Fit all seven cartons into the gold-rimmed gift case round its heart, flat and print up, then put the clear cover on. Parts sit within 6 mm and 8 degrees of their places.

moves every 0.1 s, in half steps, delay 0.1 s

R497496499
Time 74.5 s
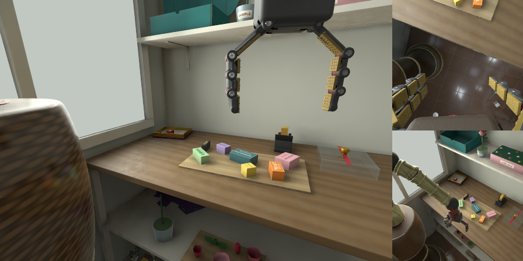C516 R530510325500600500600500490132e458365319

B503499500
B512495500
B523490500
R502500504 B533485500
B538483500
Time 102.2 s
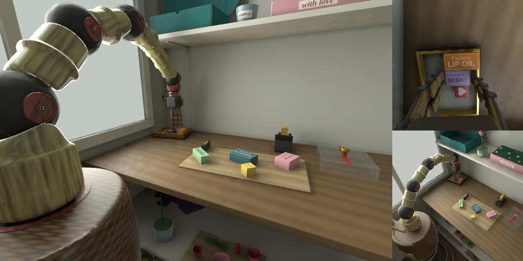C516 R466566517500600500471500404062e440451425

R503450492500500500535
R524436465500504500500
R547450430500510500500
R566464408500514500500
R572478403500514500500
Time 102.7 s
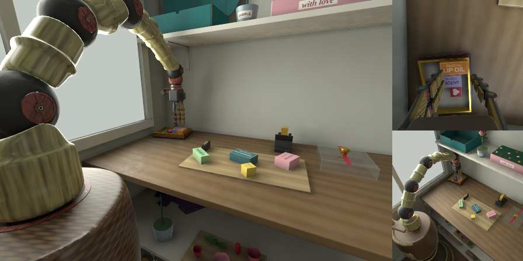C516 R474555506500600500466500406062e443440416

R573488405498514501500
R576490406498514501500
R576490406498514501500
R578488407500514500500
R579488409499514498500
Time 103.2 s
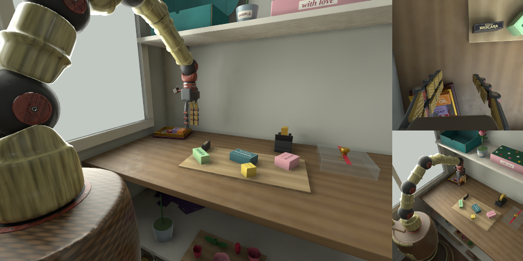C516 R493553482499600501454500411078e451430402

R582490410497514499500
R583494411497514499500
R585494412499514498500
R587496416499514498500
R587498416499514498500
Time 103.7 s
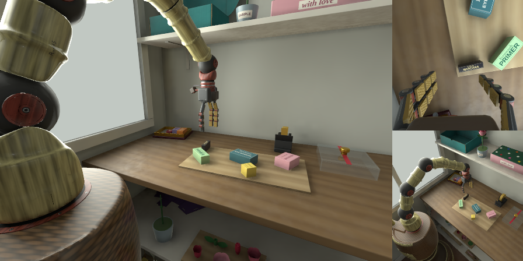C516 R514552460500600500444500417097e459426390

R588504418498514501500
R589506420499514498500
R592508423499514498500
R593508424499512498500
R594508426499514498500
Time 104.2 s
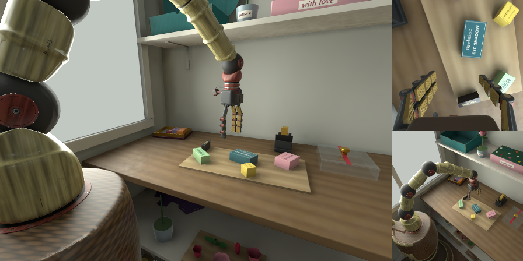C516 R537554441499600500434500425097e470428383

R595510428499514498500
R595508430499514498500
R598508431499514498500
R599508433499514498500
R598508435499514498500
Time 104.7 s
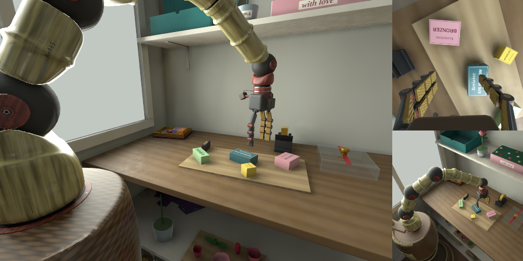C516 R562557423499600500426500433097e484435376

R591508443499512498500
R579506453499510498500
R557504465499508498500
R534502478
R515496489501502497500
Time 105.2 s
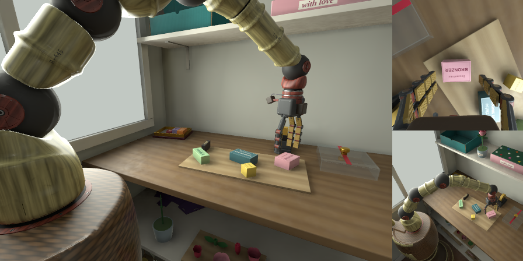C516 R580560413499600500420499440097e495443373

hold
hold
R497498499
hold
hold
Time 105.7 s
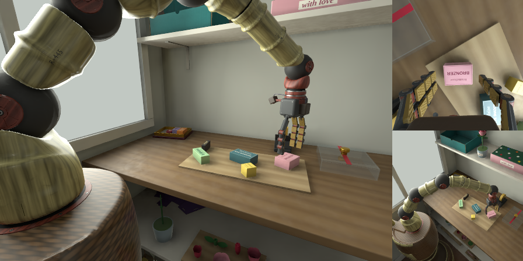C516 R580560412500600500420500440097e495443372

hold
R496494500
hold
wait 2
R496510495
R495524494
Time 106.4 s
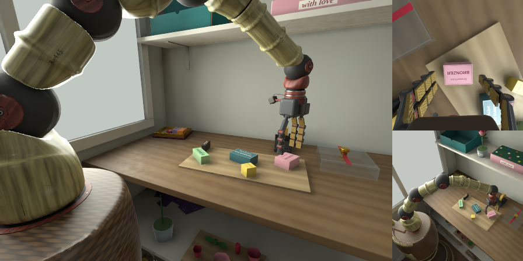C516 R580560412500600500420500440097e495443372

R495532494
R499526498499502498475
R499518498
R497510499
hold
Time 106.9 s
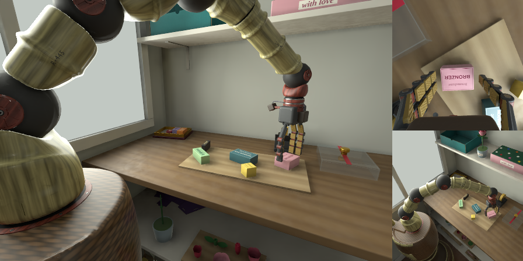C516 R580567412500600500420500440095e496446373

hold
hold
hold
hold
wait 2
R497470499
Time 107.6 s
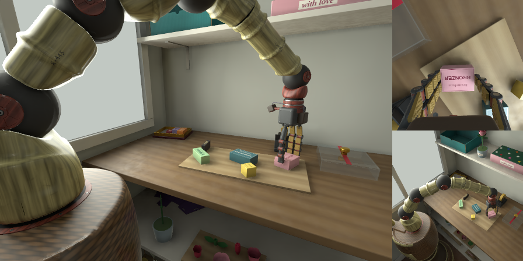C516 R580567412500600500420500440074e496446373

R491442504500498500500
R476424524500488500500
R453434546500476500500
R439458563500466500500
R433480570500462500500
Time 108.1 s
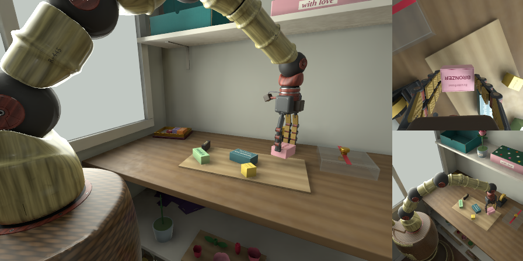C516 R574555418501600500427500432074e489438375

R431494571498460501500
R433496570500460500500
R433494570501460502500
R431496569501460502500
R431496571501460502500
